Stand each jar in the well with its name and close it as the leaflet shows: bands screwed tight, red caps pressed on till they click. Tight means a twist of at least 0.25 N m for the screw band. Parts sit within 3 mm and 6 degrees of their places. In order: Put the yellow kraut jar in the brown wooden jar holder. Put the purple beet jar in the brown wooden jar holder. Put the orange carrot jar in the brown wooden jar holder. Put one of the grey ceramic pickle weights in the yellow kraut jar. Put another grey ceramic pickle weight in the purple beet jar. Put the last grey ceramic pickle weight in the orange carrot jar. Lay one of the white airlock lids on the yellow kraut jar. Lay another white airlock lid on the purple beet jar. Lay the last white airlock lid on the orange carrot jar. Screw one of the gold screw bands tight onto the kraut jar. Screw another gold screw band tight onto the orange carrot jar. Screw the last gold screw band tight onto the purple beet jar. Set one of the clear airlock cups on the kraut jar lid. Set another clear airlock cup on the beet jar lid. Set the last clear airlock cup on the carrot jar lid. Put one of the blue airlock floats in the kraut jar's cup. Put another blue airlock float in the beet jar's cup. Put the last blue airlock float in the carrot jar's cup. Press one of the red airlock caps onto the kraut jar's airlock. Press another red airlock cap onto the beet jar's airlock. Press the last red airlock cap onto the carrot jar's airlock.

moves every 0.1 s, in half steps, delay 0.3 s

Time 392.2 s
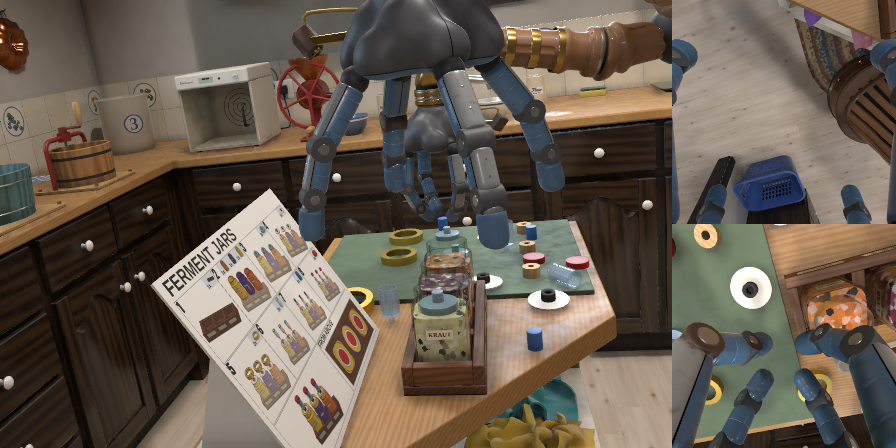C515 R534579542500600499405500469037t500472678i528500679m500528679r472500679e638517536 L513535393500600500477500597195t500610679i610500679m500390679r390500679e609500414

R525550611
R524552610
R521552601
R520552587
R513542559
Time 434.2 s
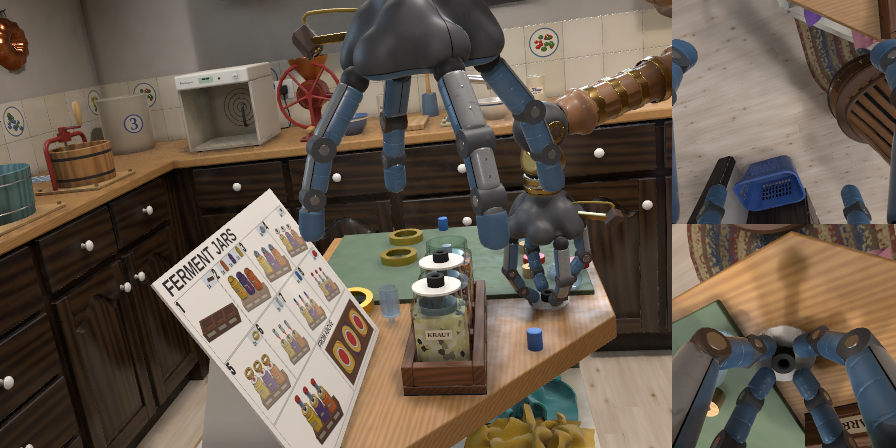C515 R571614520502599512401504488029t500477679i525500679m500526679r475500679e666514541 L513535393500600500477500597195t500610679i610500679m500390679r390500679e609500414

Rt500501500i494500500m500498500r506500500
Ri497500500m500500499r500500499
Rt500505497i494500496m500494496r507500496
Rt500509495i489500493m500488494r512500493
Rt500510494i488500492m500486493r515500492
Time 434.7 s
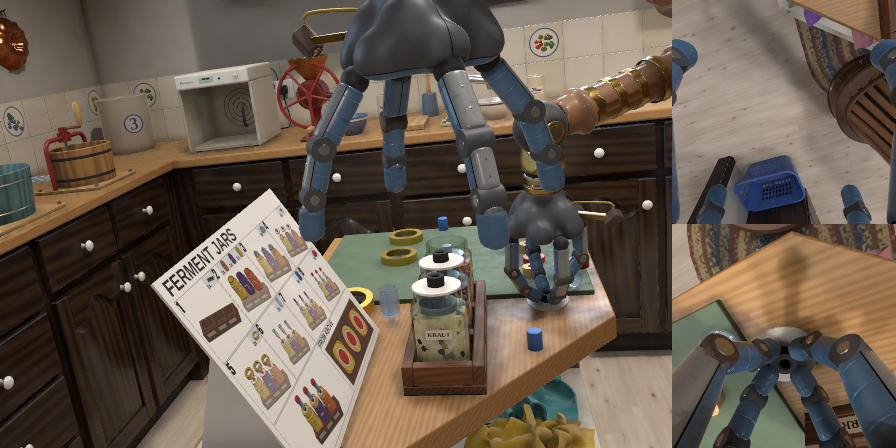C515 R571614520502599512401504488021t500481680i519500680m500522680r479500680e666514541 L513535393500600500477500597195t500610679i610500679m500390679r390500679e609500414

Rt500507496i491500495m499489495r512500494
hold
R503490500t500507497
R503476500r511501494
R497458500
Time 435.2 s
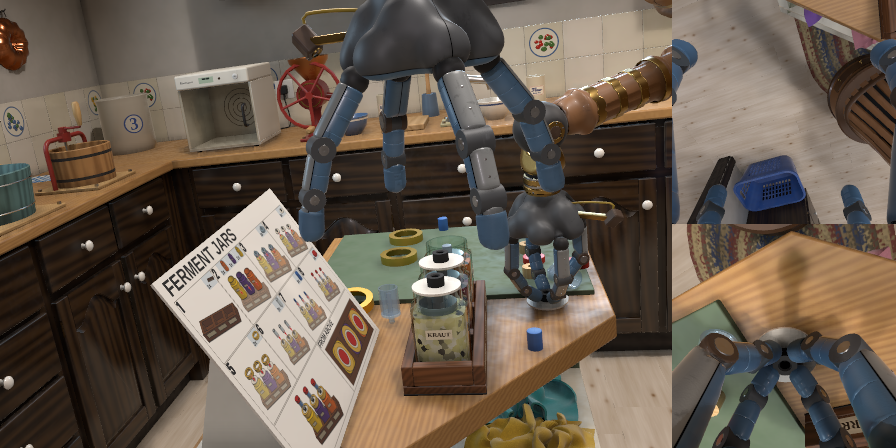C515 R571614520502599512401504488019t500483678i518500678m500521678r480499679e666514541 L513535393500600500477500597195t500610679i610500679m500390679r390500679e609500414

R489440500
R477420501
R460406501497502500500t500508496i489500494m499487494r514501493
R446400502494502500500t500509495i487500493m499486493r515501492
R436402504494500500500t500510495m499485493r516501492
